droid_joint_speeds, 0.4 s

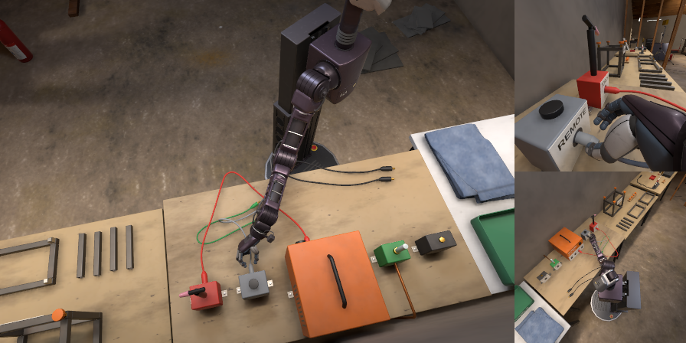R joints 9 29 55 74 -12 -54 82, 326 -704 928, 58 -33 -74, -49 -87 0, 28, tips 12 19 105, 20 59 105, 5 60 105, -8 34 55, -18 32 50. Torso joints 762. Base. Camera 520 -786 2123, -35 27 -90, 66 75 -3

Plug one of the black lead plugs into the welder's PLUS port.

[-0.64, -0.14, 0.05, 0.82, 1.04, -0.14, -0.66, 0.64, -0.001, -0.003, 0.002, 0.000, 0.002, 0.000, 0.000, 0.000, 0.000, 0.000, -0.003, 0.002, 0.000, 0.000, 0.000, -0.002, 0.000, 0.000, 0.000]
